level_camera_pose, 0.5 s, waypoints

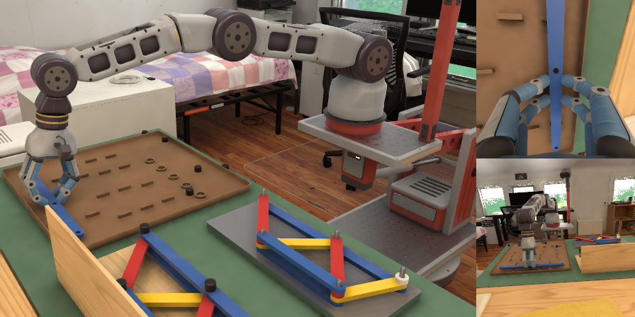R -386 485 865, -14 98 -12, -77 -19 -61, 15, tips 19 -15 146, 18 16 146, -18 16 146, -18 -15 146. Base. Camera 508, 0 42 91, 100 -1 0
R403621466486598488423481439015t500500500i500500500m500500500r500500500 B500500500

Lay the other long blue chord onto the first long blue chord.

R404615466485598488423481439000t500512495i500485494m500484494r500515494
